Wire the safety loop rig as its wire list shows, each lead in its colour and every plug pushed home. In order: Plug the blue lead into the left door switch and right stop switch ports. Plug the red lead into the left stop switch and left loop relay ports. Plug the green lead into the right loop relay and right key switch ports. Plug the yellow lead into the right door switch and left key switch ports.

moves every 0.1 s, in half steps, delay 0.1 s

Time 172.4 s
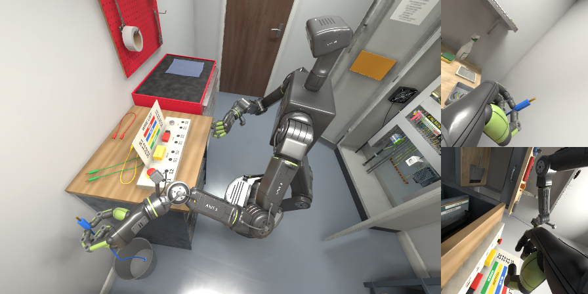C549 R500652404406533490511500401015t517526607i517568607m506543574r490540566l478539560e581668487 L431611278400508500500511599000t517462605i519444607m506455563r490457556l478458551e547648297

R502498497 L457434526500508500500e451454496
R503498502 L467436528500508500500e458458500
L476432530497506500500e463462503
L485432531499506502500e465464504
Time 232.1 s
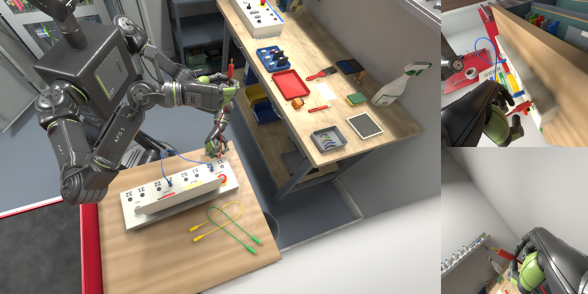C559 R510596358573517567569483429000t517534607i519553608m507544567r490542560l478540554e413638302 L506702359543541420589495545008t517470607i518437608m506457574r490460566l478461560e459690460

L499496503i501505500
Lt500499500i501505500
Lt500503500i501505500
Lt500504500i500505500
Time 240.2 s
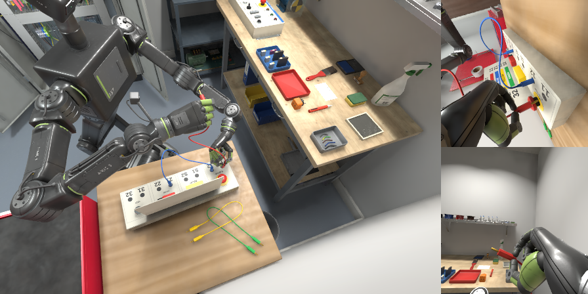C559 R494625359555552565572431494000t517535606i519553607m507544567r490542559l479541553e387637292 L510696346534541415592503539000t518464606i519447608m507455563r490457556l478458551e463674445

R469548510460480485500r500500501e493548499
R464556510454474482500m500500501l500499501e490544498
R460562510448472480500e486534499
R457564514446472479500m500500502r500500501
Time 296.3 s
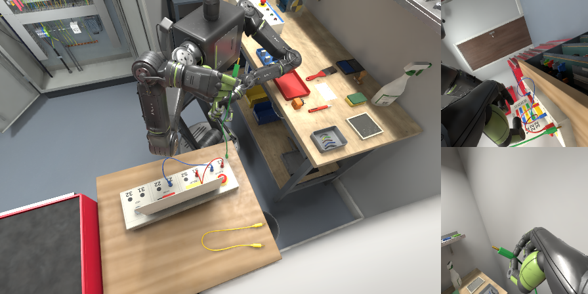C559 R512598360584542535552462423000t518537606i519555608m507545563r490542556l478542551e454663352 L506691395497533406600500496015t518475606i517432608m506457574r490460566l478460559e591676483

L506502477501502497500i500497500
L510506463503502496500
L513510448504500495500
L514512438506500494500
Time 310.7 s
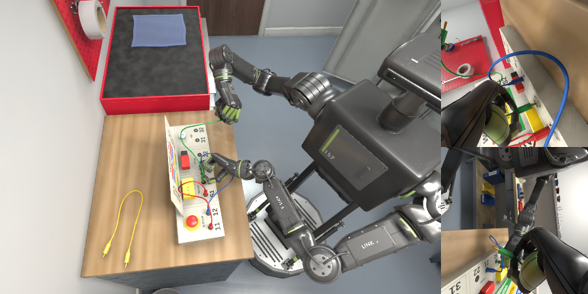C559 R512682386463577448573489432000t518537606i519555608m507545563r490542556l478542551e560694448 L496706343417541461542498409000t517464606i519446608m507455563r490457556l478458551e579685273

L503506497t502488494i503512493m500500501r500500501l500500501
L503508497t502486492i503514491
L506516498t502485492
L506522498m500500499r500500499l501500500
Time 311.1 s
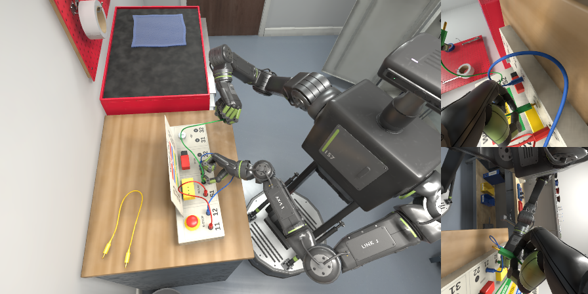C559 R513682386463577448573489432000t518537606i519555608m507545563r490542556l478542551e560694448 L496707343417540461542499409000t517464606i519446609m507455564r490457557l478458551e580685273

L504522499
L504530499
L505540496
L505548496e516532510
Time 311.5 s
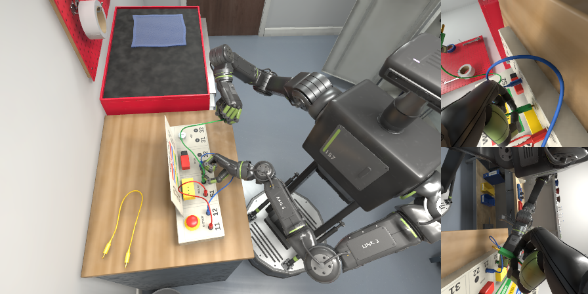C559 R513682386463577448573489432000t518537606i519555608m507545563r490542556l478542551e560694448 L497708344416539462541499409000t517464606i519446609m507455563r490457556l478458551e580686274

L505552496e520538511
L496500498500500500500e496490498
L496500498e496494498
L494502500
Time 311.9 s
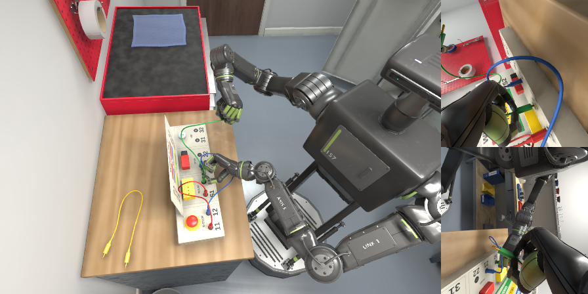C559 R513682386463577448573489432000t518537606i519555608m507545563r490542556l478542551e560695448 L497707344416539462541500409000t517464606i519447609m507455563r490457556l478458551e581687274

Li503514490
hold
hold
L503512497500500497500
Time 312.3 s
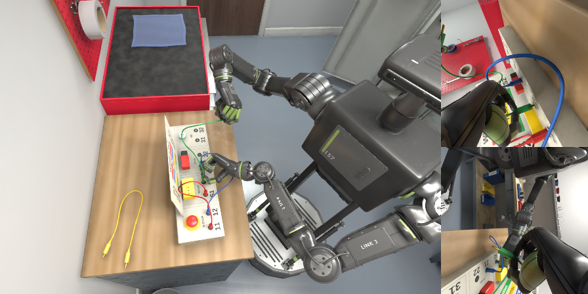C559 R513682386463577448573489432000t518537606i519555608m507545563r490542556l478542551e560695448 L496708344416538462541500409000t517464606i519447609m507455563r490457556l478458551e581688274

L505518496500498494500
L505520496499498493500
hold
hold
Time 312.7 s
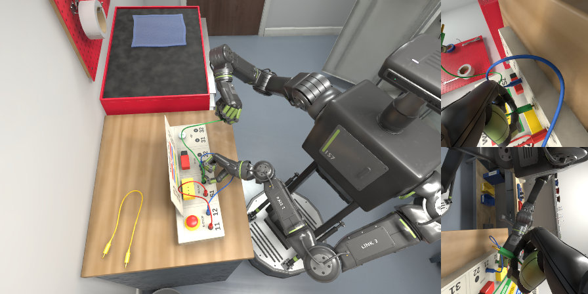C559 R513682386463577448573489432000t518537606i519555608m507545563r490542556l478542551e560695448 L497708344417539461541499409000t517464606i519447609m507455563r490457556l478458551e581688274

hold
L505530493
L505538490
L505544490
L503546492
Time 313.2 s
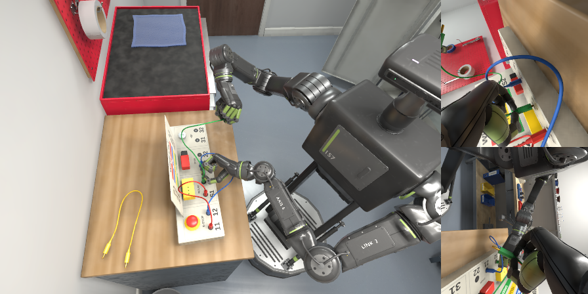C559 R513682386463577448573489432000t518537606i519555608m507545563r490542556l478542551e560695448 L497708344416539462541499409000t517464606i519447609m507455563r490457556l478458551e581688274

L503542497
L503546497
L506548498
L496500498500500500500
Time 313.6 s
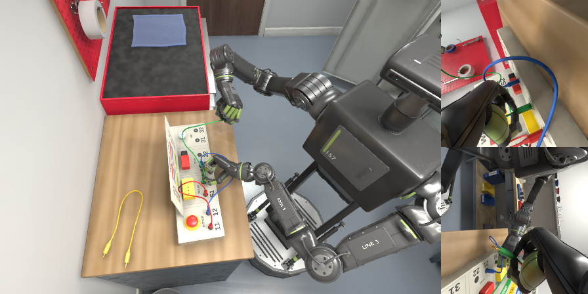C559 R513682386463577448573489432000t518537606i519555608m507545563r490542556l478542551e560695448 L497709343416538462541500409000t517464607i519447608m507455563r490457556l478458551e582689274

L496500498
hold
hold
hold
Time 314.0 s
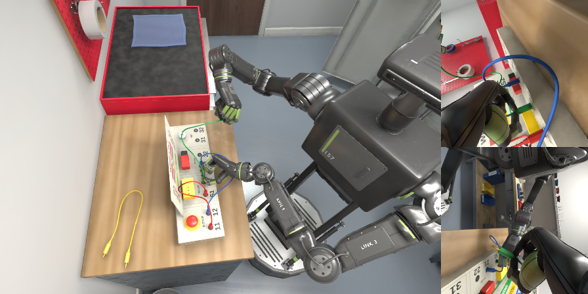C559 R512683386463577448573489432000t518537606i519555608m507545563r490542556l478542551e560695448 L497709343416539462541499409000t517465607i519448608m507455563r490457556l478458551e582689274

hold
L502504496500498497500
L502506493500498494500
L502508493
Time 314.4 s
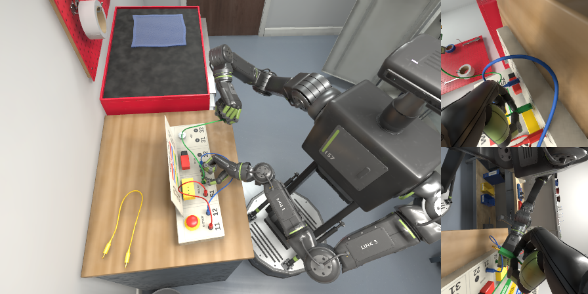C559 R513682386463577448573489432000t518537606i519555608m507545563r490542556l478542551e560695448 L497709343416539461542499409000t517465607i519448608m507455563r490457556l478458551e582689274

hold
hold
L500502497t502486493i503511492m500500501r500500501
L500498500t501495497i501501496m500500502r500502503l500500502
Lt500506499i499489499m500501506r500501505l501503505
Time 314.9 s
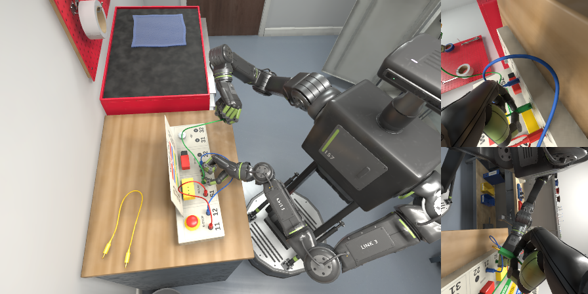C559 R513682386463577448573489432000t518537606i519555608m507545563r490542556l478542551e560695448 L497709343417540461542499409000t517464607i519448608m507455563r490457556l478458551e582689274

L501496502t500509501i498485500m500501510r500502505l500502505
L510494505t500511502i498485501l500501503
L518494506t500507501i499493501m499500506r500500502l500500502
L530490511t500503500i500498500r500500502
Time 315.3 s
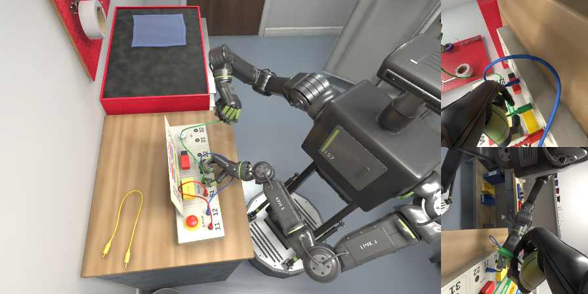C559 R512682386463577448573489432000t518537606i519555608m507545563r490542556l478542551e560695448 L497709344417541461542499409012t517472607i517434608m507456572r490459562l478461556e581689274

L537482515t500500499m500500501r500500502l500500502
L541474517r500500502
L537472515r500500502l500500502
L523480509
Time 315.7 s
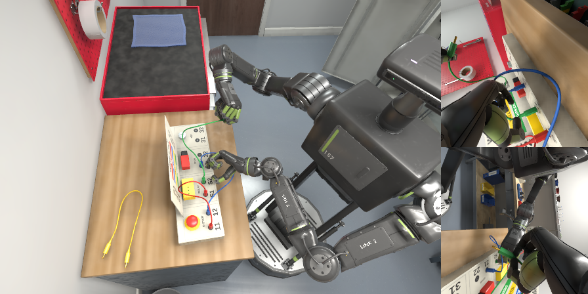C559 R512682386463577448573489432000t518537606i519555608m507545563r490542556l478542551e560695448 L504706347417540461542499409016t517474606i517432608m506456574r490459564l478461558e582690275

Ll501500501
Lr500501501
hold
hold
hold
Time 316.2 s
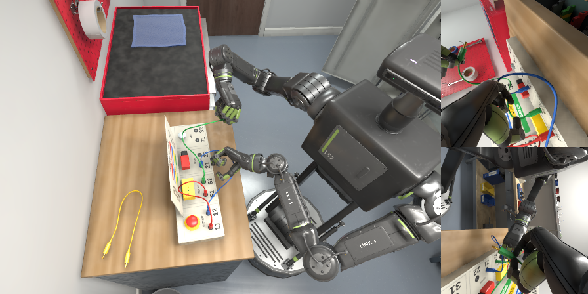C559 R512682386463577448573489432000t518537606i519555608m507545563r490542556l478542551e560695448 L507703348417541461542499409016t517474606i517432608m506456574r490460566l479461559e582690275

R497498503498504504500e507498502 L503498500
R490496506497508508500e514498507
R479494513495514512500e521498509
R466494519492522518500e524510497
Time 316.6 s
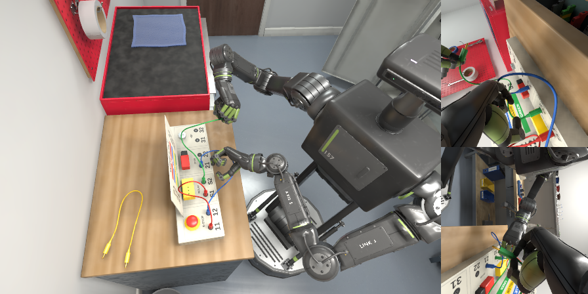C559 R510682387458574448570491430000t518537606i519555608m507545563r490542556l478542551e561694448 L507704348417541461542499409015t517474606i517432608m506456574r490460566l479461559e582690275

R451492526487530525500e525528483
R441492530485536532500e526538472
R437498531485538532500
R437506528486536530500
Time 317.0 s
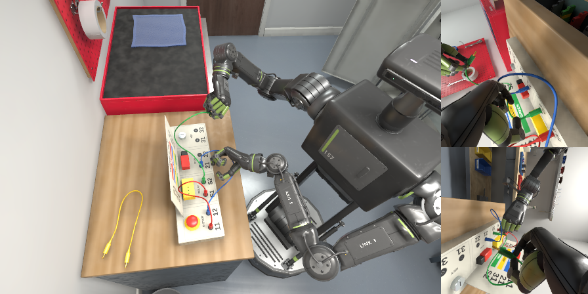C559 R498681393434559454554495416000t518537606i519555608m507545563r490542556l478542551e567699446 L507703348417540461542498409015t517474606i517432608m506456574r490460566l479461559e582690275

R443520523488530526500
R453536516491524521500
R465554509493516514500
R476564503497508508500
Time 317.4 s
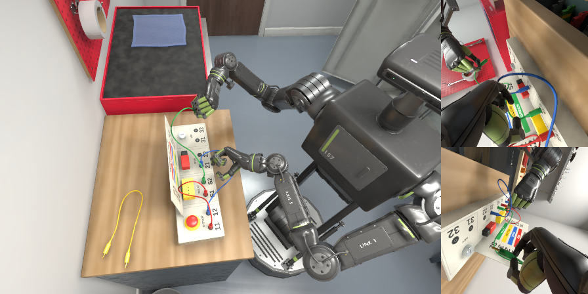C559 R485686398416543466536496407000t518537606i519555608m507545563r490542556l478542551e572708437 L507703348417540461542498409015t517474606i517432608m506456574r490460566l479461559e582690275

R486560499498504504500
R493550498
R499536498
R502520499
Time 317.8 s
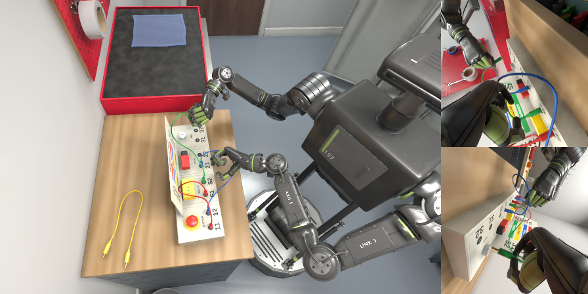C559 R482699398415540467534495406000t518537606i519555608m507545563r490542556l478542551e576713430 L507703348417540461542498409015t517474606i517432608m506456574r490460566l479461559e582690275

R504508499
hold
hold
hold
R504500499
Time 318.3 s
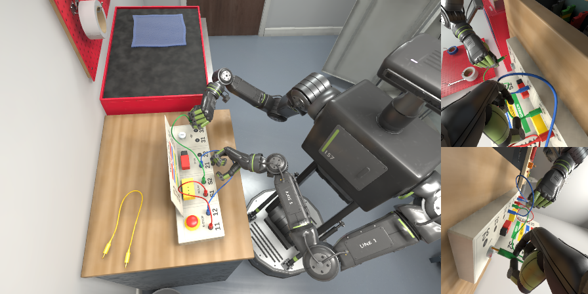C559 R482701398415540467534495406000t518537606i519555608m507545563r490542556l478542551e578714429 L507703348417540461542498409015t517474606i517432608m506456574r490460566l479461559e582690275

R508504501
R510506499
R510506499
R507508499
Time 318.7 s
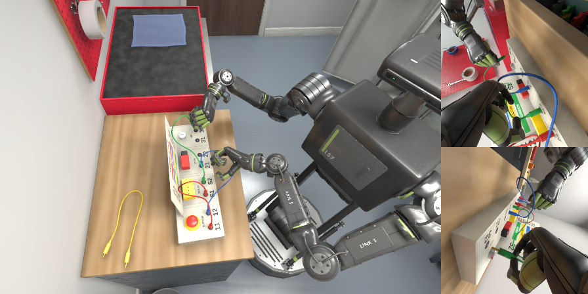C559 R483703398415540467534495406000t518537606i519555608m507545563r490542556l478542551e579714429 L507703348417540461542499409015t517474606i517432608m506456574r490460566l479461559e582690275

R503508500
R502508499
R503506500
R507502502
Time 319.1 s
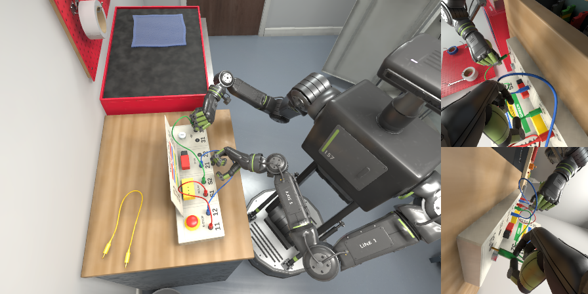C559 R483705398415540467534495406000t518537606i519555608m507545563r490542556l478542551e580715428 L507703348417540461542498409015t517474606i517432608m506456574r490460566l479461559e582690275

R512500505
R515500505
R514502507
R510504505t501504498r499501500
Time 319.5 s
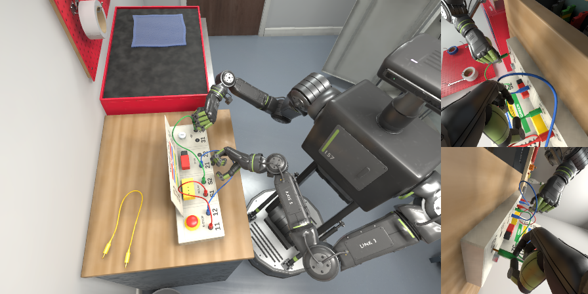C559 R485705400415540467534495406000t517537606i519555608m507545563r490542556l478542551e582715428 L507703348417540461542499409015t517474606i517432608m506456574r490460566l479461559e582690275

R504506502t501505498
R503506500
hold
Ri501494497
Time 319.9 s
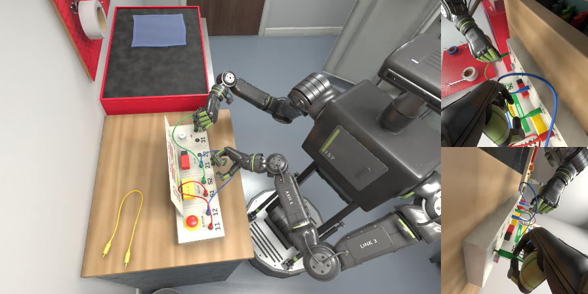C559 R486706400414540467534495406000t517537606i519556608m507545563r490543556l478542551e583715427 L507703348417540461542499409015t517474606i517432608m506456574r490460566l479461559e582690275

hold
Rt501506497i501493496l500500501
R500508500t502511494i502489493m500500501
R500510500t503513493i503487492
R501514502t502513493m499500500
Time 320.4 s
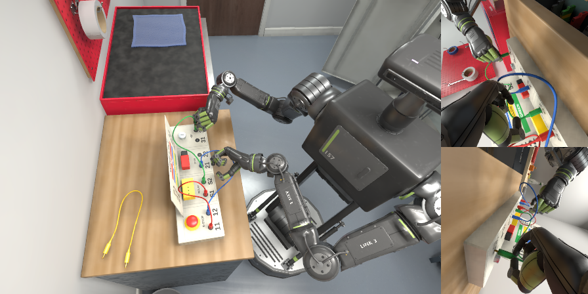C559 R486706400415540467534495406000t518538606i521555608m507545563r489543556l478542551e583715427 L507703348417540461542499409015t517474606i517432608m506456574r490460566l479461559e582690275

R504520502i500487492m500500499
R504524502l501500500
R504530502
R503538503
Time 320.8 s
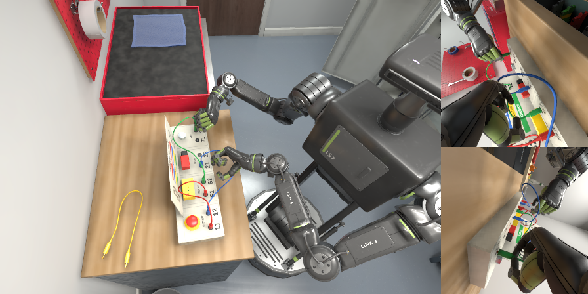C559 R486708400414539467534495406000t517538606i519555607m507545563r489543556l478542551e584715426 L507703348417540461542499409015t517474606i517432608m506456574r490460566l479461559e582690275

R504540502
R504544502
R498500501500500500500
R496502501
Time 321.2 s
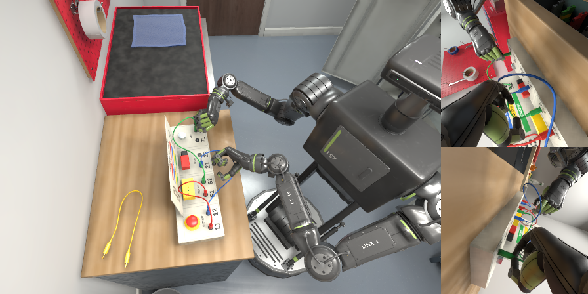C559 R486708400413538467534495406000t517538606i519555607m507545563r489543556l478542551e585715426 L507703348417540461542499409016t517474606i517432608m506456574r490460566l479461559e582690276

R496502501
hold
hold
hold
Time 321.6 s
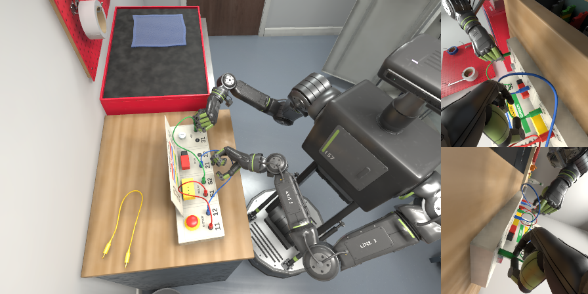C559 R486708400413538467534495406000t517538606i519555607m507545563r489543556l478542551e584716426 L507703348417540461542499409016t517474606i517432608m506456574r490460566l479461559e582690275

R502506499502500496500
R504508499503500495500
R504510499
hold
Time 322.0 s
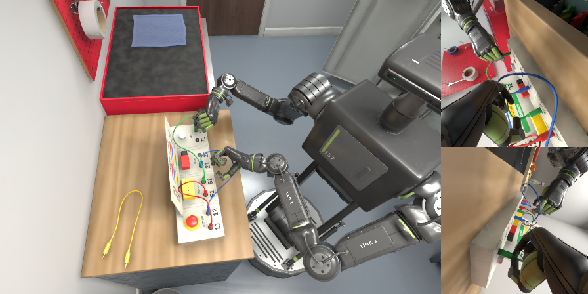C559 R486708400414539467534495406000t517538606i519555607m507545563r489543556l478542551e584715426 L507703348417540461542499409016t517474606i517432608m506456574r490460566l479461559e582690275

hold
R502504499t502511494i502489494m500500501
R502500499t501502498i500498497m500499505r500500502l501499503
R502498499t500491500i498509500m499501507r501498506l501497505
R503498500t499488502i497513500m499499509r501498508l500498504
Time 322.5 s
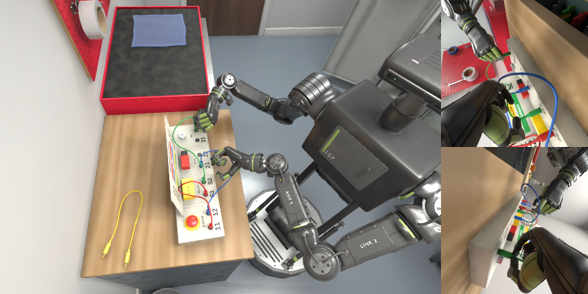C559 R486708400414540467534495406000t518538606i520555607m507545564r489543557l478542552e584715426 L507703348417540461542498409016t517474606i517432608m506456574r490460566l479461559e582690275

R510496502t500487502i498513501m500498505r500498506
R520494504t500493501i499506501m500499504r500499504l500500502
R531488508i500501500
R539482511t500500499m500500502
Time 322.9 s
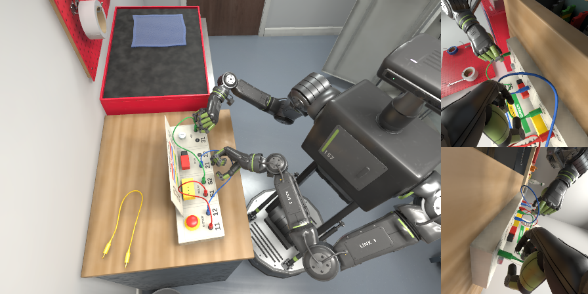C559 R488708401414540467534496406016t517525607i517569608m506543572r490540565l478539556e586715427 L507703348417540461542498409016t517474606i517432608m506456574r490460566l479461559e582690275

R540476513m500500501l500500502
R537472513
R525480507
Rl501500501
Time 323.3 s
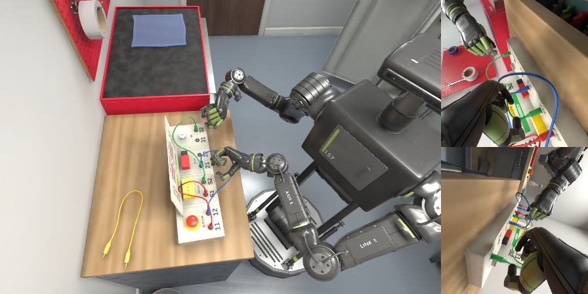C559 R496704404414540468534496406016t517525606i517568608m506543574r490540566l478539558e592714428 L507703348417540461542499409016t517474606i517432608m506456574r490460566l479461559e582690275

R502498499
hold
hold
hold
